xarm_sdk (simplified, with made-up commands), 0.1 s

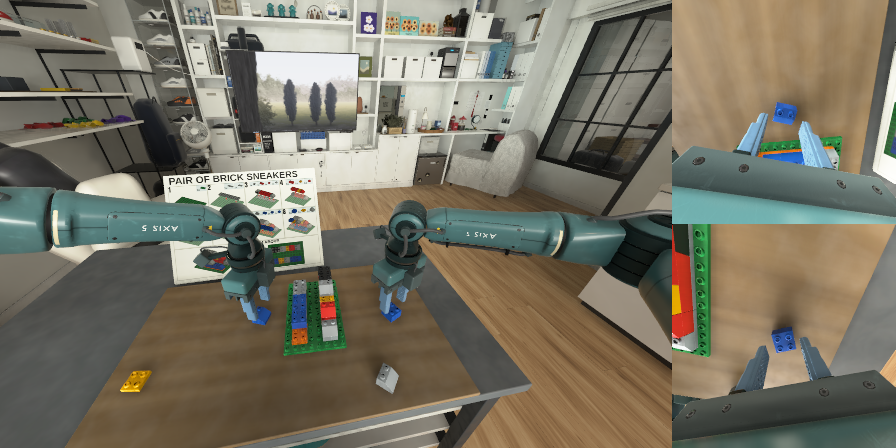R 446 -196 56, 0 0 -100, 44 -90 0, 44. L 482 104 57, 0 0 -100, 93 -35 0, 44. Base. Camera 119 -14 462, 85 -13 -50, -15 -99 0
right.set_servo_cartesian([446.1, -195.9, 56.2, 180.0, 0.0, 26.0])
right.set_gripper_position(344)
left.set_servo_cartesian([481.8, 103.6, 56.7, 179.9, -0.1, 69.2])
left.set_gripper_position(344)
base.move(0.0, 0.0, 0.0)

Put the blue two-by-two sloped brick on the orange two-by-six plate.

right.set_servo_cartesian([446.2, -195.7, 56.3, 180.0, 0.0, 26.0])
left.set_servo_cartesian([481.8, 103.6, 44.7, 179.8, -0.1, 69.2])
base.move(0.1, -0.2, 0.0)
